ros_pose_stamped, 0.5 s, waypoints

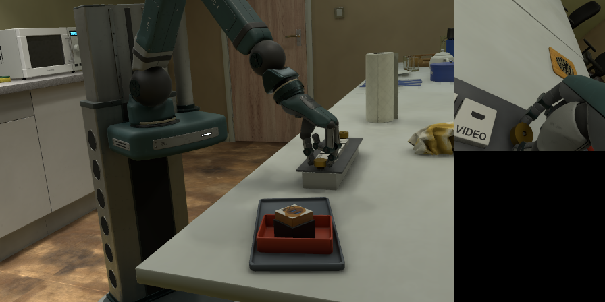R 582 105 59, 0 0 -100, 99 17 0, 10, tips 11 30 125, 20 65 126, 7 44 70. Base. Camera 1216 -565 318, -80 55 -24, 58 81 -8
pose: {position: {x: 0.5819, y: 0.1048, z: 0.0588}, orientation: {x: -0.645, y: -0.764, z: 0.001, w: 0.002}}
gripper: {position: 0.0102}
thumb: {thumb_x: 0.0108, thumb_y: 0.0298, thumb_z: 0.1246}
index: {index_x: 0.0196, index_y: 0.0655, index_z: 0.1255}
middle: {middle_x: 0.0067, middle_y: 0.0444, middle_z: 0.0699}
base: {forward: 0.0000, left: 0.0000, turn_left: 0.000}

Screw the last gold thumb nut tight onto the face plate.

pose: {position: {x: 0.5817, y: 0.1043, z: 0.0591}, orientation: {x: -0.645, y: -0.764, z: 0.001, w: 0.002}}
gripper: {position: 0.0184}
thumb: {thumb_x: 0.0164, thumb_y: 0.0240, thumb_z: 0.1241}
index: {index_x: 0.0144, index_y: 0.0702, index_z: 0.1254}
middle: {middle_x: 0.0066, middle_y: 0.0444, middle_z: 0.0699}
